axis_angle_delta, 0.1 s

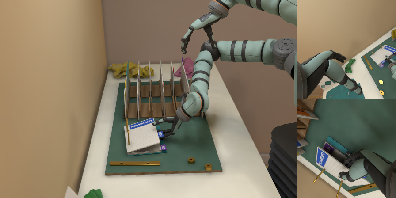R 586 -278 69, 94 -32 -14, -13 6 -99, 21, tips 12 23 105, 20 56 106, 5 57 105. L 484 -98 444, 0 0 -100, -100 0 0, 81, tips 13 10 103, 18 -89 104, 3 -90 105. Base. Camera 875 928 800, -19 -88 -44, -97 23 -3

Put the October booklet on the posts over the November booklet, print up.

right position: -3.4 0.2 0.8; rotation: 0.73 0.16 -0.66 0.8; gripper: 2.6; thumb: 0.0 -0.3 0.0; index: 0.0 0.3 0.0; middle: 0.0 0.2 0.0
left position: 0.0 0.0 0.0
